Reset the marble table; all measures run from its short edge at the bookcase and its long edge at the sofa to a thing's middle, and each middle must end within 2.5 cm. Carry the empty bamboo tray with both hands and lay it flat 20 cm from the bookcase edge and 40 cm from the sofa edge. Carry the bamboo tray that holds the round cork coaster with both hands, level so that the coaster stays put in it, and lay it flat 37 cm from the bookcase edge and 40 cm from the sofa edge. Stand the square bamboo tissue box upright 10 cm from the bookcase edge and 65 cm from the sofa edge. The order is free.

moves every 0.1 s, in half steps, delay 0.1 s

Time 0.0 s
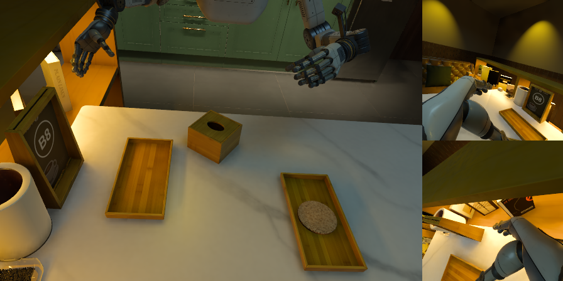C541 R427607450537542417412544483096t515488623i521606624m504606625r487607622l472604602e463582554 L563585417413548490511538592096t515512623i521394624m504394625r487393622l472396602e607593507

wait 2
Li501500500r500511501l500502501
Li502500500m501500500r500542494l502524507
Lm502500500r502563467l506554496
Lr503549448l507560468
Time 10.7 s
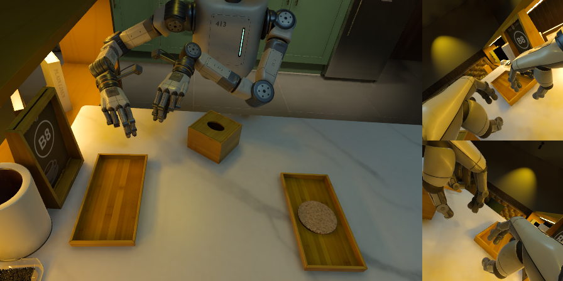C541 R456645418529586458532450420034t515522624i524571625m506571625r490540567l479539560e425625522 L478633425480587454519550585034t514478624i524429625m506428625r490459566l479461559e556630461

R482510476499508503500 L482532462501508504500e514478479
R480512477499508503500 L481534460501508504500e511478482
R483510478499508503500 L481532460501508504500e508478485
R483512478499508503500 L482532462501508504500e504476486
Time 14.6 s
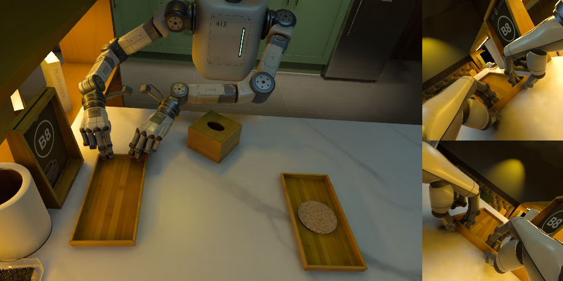C541 R443654403520586453523449417007t516535623i524557626m506556626r490540567l479539560e426627511 L464652404469585458530550581006t517462624i524436626m506444625r490459566l479461559e554621456

Rt500503499i499493498m500497498r500500499l500500499 Lt499495499i499505499m500503498
Rt501518493i497485494m499491494r500500497l500500498 Lt501479492i498512496m499509494r500500498l500500498
Rt503532485i496480491m499485490l501500497 Lt503466483i497518493m499515490r500500497
Rt504533483i495479490m499484490r500500497 Lt503465480i497520492m499518489l501500497
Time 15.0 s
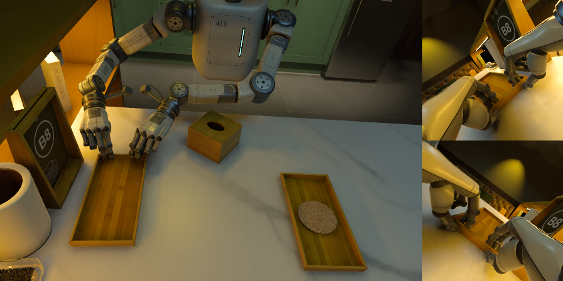C541 R443655402520586453523449417003t516537622i524556626m506552624r490540565l479539559e426627511 L464652404470585458530550581003t517460623i523438625m506446625r490459565l479461559e554621456

R500504500i495478490r500500497l501501497 L503506495r500500497
R502502499500500500500r500500497 L503502495r500500497l501499498
R502494499m499484490r500500497l500500498 L503496495499498498500l500500498
R501484502498500501500t503531484r500500497l500500498 L501486497r500500497l500500498
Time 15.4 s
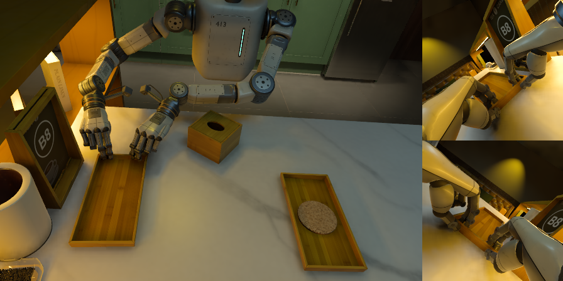C541 R443655402520586453522449417000t517539622i522556626m506552624r490540561l479540555e426627511 L464652404470586458530550581000t517458623i522439625m505447624r490459562l479460556e554621456

R501472502496500499500 L500474500496500499500
R501468502494500500500t502531484i497478489r500501497l500501498 L501468502t502468481r500499497l500499498
R500466500494500500500 L501466502496500499500e503484491
R500468500494500500500 L498468501494500500500t500474487i499516494m500515492r499499498l500499498e501484491
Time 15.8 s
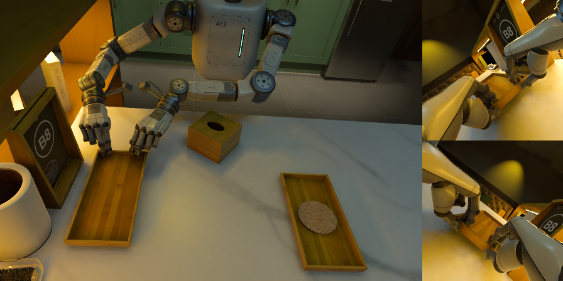C541 R443651403520585452522448417000t517539622i522556626m506552624r491540559l479540553e425626512 L464649404471585456530552580000t517458622i522439625m505446625r491460559l479460554e554620455

R501478502r499501499l500501499 L500476500t500477488i499515494m500513492r499499498
R503486501 L500486500498500501500t500475487i499516494m501514492l500499499
R502492499 L500492500t501471484i498518493m500515491r500499499
Rt500531483r500502499 Lt501467481i498519491m500517489
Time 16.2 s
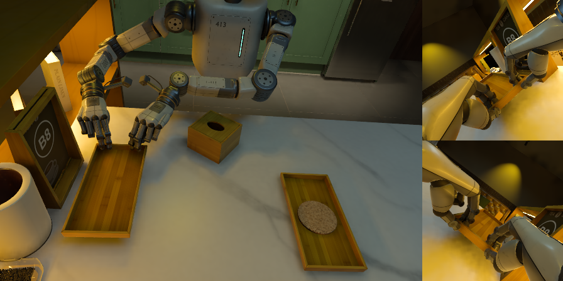C541 R443645403519584449522446419000t518539622i525556626m507552624r490541557l478542551e424624512 L464642404471584454530554579001t517459623i523439625m505447625r490458556l478459551e555617454

R501500502497498499500 Lm501517490r500499500
R503500501 Li498519492
hold
R502500499 L499500498
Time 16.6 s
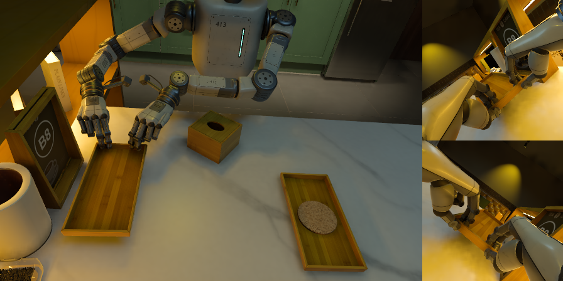C541 R443645403520584449522445419000t518539622i525556626m507552624r490543556l478542551e424624512 L464642404471584454529554579000t518458623i523439625m506447624r490457556l478458551e555617454

R504502492 L500502494
R506504486500500500500 L504504486
R507512483 L505512482
R507522483503500501500t499530484m498485491 L505522482503500501500
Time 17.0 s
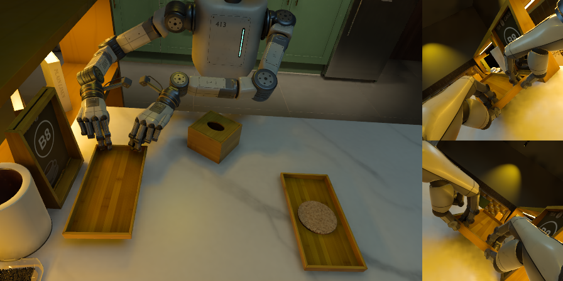C541 R444645401520584449522446419000t518539622i525556626m507552624r490543556l478542551e424624510 L465643402471584454529554579000t518458623i523439625m506447625r490457556l478458551e555617454

R507530487504498501500 L503530489504500501500
R505530494504498499500 L501532496504500501500
R502528499 L499528498504502501500
R503522501502500499500 L500520500t499468482
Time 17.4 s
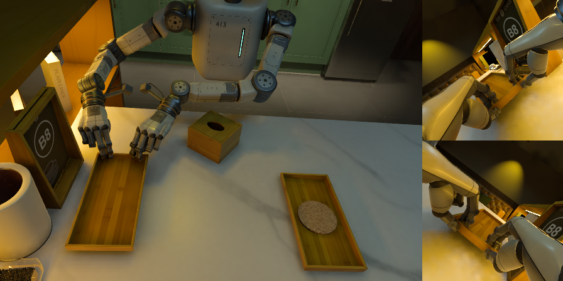C541 R444651398520585452522448417000t518539622i525556626m507552624r490543556l478542551e425626507 L465649400471585456529552581000t518458623i523439625m506447625r490457556l478458551e555619455

R503516501 L500516500502500499500
R502514499 L500514500
R502510499500498500500 L500510500
R502506499 L500508500
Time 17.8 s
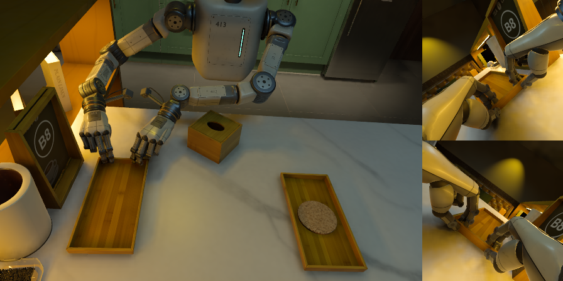C541 R444654398520586453522449417000t518539622i525555626m507552624r490543556l478542551e426628507 L465652400471586458530550581000t518459623i523439625m506447625r490457556l478458551e555621455

hold
hold
R503502501t499516493i496488495m499492496 L500504500t498482492i499510496m500509495
R503498501t500499500i500499500m500499500 L500500500t500501500i500501500m500501500
R502496499t500498500i500502500m500502500 L498498501503500501500t500502500i500498500m500498500e501490496
